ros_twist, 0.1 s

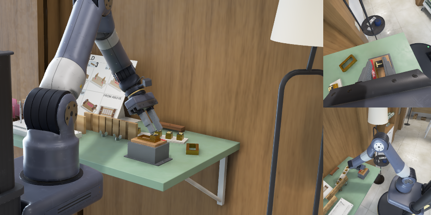R 513 -41 110, -3 -62 -79, -100 5 0, 32. Base. Camera -878 -872 580, 84 49 -24, 51 -86 4

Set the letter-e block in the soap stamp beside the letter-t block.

twist: {linear: {x: 0.239, y: 0.078, z: -0.028}, angular: {x: -0.02, y: 0.04, z: 0.32}}
gripper: {position: 0.032}
cmd_vel: {linear: {x: 0.000, y: 0.000}, angular: {z: 0.00}}
